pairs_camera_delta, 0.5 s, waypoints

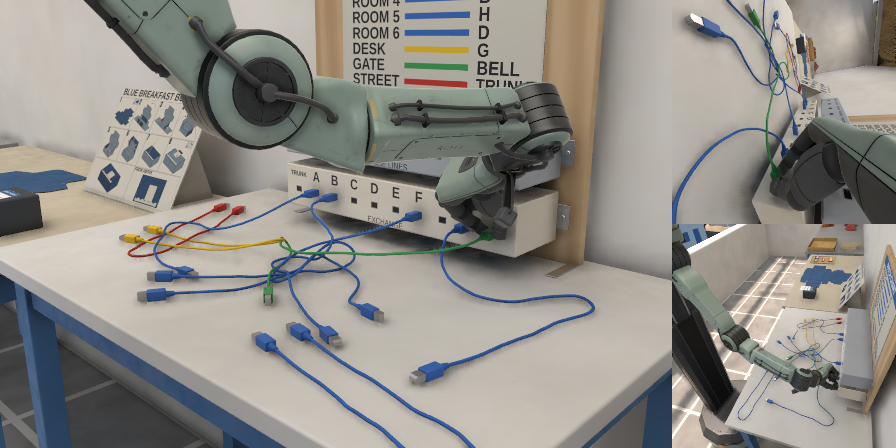R 221 4 1021, 45 55 71, -76 -18 62, 1, tips 22 40 148, 22 67 150, 8 54 76, -13 51 67. Base. Camera 366, -2 -96 -27

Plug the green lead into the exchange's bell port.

position x=+4 y=+1 z=+3 rotation rx=+0.2 ry=-0.1 rz=-0.4 grip=-1 thumb thumb_x=+3 thumb_y=+39 thumb_z=-17 index index_x=+8 index_y=-38 index_z=-21 middle middle_x=+0 middle_y=+0 middle_z=-1 ring ring_x=+0 ring_y=+0 ring_z=+0 | base forward=+0 left=+0 turn_left=+0.0
